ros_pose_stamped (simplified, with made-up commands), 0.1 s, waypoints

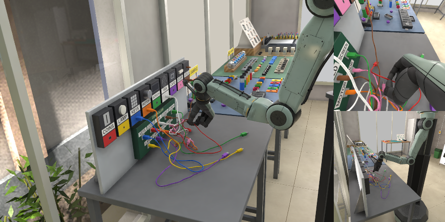R 340 -486 938, 50 -18 -85, -83 -38 -41, 0, tips 23 45 129, 26 63 131, 8 52 84, -13 49 75. Base. Camera 825 767 1550, -26 -89 -36, -95 31 -8
pose: {position: {x: 0.3403, y: -0.4863, z: 0.9378}, orientation: {x: -0.787, y: 0.550, z: -0.268, w: 0.071}}
gripper: {position: 0.0000}
thumb: {thumb_x: 0.0233, thumb_y: 0.0453, thumb_z: 0.1289}
index: {index_x: 0.0257, index_y: 0.0626, index_z: 0.1309}
middle: {middle_x: 0.0081, middle_y: 0.0524, middle_z: 0.0844}
ring: {ring_x: -0.0134, ring_y: 0.0487, ring_z: 0.0751}
base: {forward: 0.0000, left: 0.0000, turn_left: 0.000}

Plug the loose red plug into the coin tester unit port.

pose: {position: {x: 0.3397, y: -0.4874, z: 0.9397}, orientation: {x: -0.789, y: 0.550, z: -0.267, w: 0.067}}
gripper: {position: 0.0003}
thumb: {thumb_x: 0.0230, thumb_y: 0.0528, thumb_z: 0.1252}
index: {index_x: 0.0269, index_y: 0.0545, index_z: 0.1265}
middle: {middle_x: 0.0081, middle_y: 0.0525, middle_z: 0.0789}
ring: {ring_x: -0.0134, ring_y: 0.0497, ring_z: 0.0711}
